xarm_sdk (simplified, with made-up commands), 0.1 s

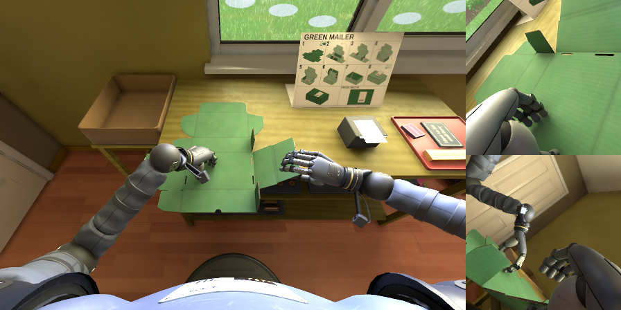R 407 -172 101, 42 67 -62, 3 67 74, 50, tips 15 14 124, 21 79 125, 4 79 125, -12 80 122, -27 82 109. L 460 96 17, 0 0 -100, -84 55 0, 50, tips 15 -15 125, 21 -80 126, 4 -81 125, -12 -80 122, -28 -82 109. Base. Head 0 54. Camera 121 -1 587, 58 0 -81, 0 -100 0
right.set_servo_cartesian([406.5, -172.2, 101.3, 129.9, 14.9, 160.1])
right.set_gripper_position(442)
right.move_thumb(15.3, 14.3, 124.2)
right.move_index(21.0, 79.2, 125.3)
right.move_middle(4.0, 79.2, 125.0)
right.move_ring(-12.4, 80.0, 121.7)
right.move_little(-27.4, 81.6, 109.3)
left.set_servo_cartesian([459.7, 95.5, 17.5, -179.9, -0.1, -123.1])
left.set_gripper_position(445)
left.move_thumb(14.9, -15.2, 124.5)
left.move_index(21.0, -80.3, 125.6)
left.move_middle(3.8, -80.6, 125.3)
left.move_ring(-12.4, -79.5, 121.7)
left.move_little(-27.6, -81.6, 109.3)
base.move(0.0, 0.0, 0.0)
head.move(0.1, 54.4)

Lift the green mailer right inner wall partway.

right.set_servo_cartesian([389.4, -169.5, 105.2, 130.2, 14.9, 160.0])
right.set_gripper_position(440)
right.move_thumb(15.7, 15.0, 123.9)
right.move_ring(-12.4, 80.1, 121.7)
right.move_little(-27.3, 81.2, 109.2)
left.set_servo_cartesian([457.7, 98.2, 6.2, -180.9, 0.1, -123.0])
left.set_gripper_position(429)
left.move_thumb(15.8, -14.8, 124.1)
left.move_index(20.9, -76.2, 125.9)
left.move_middle(4.1, -79.8, 125.2)
left.move_ring(-12.4, -79.7, 121.7)
left.move_little(-27.5, -81.2, 109.2)
base.move(-0.1, 0.0, 0.0)
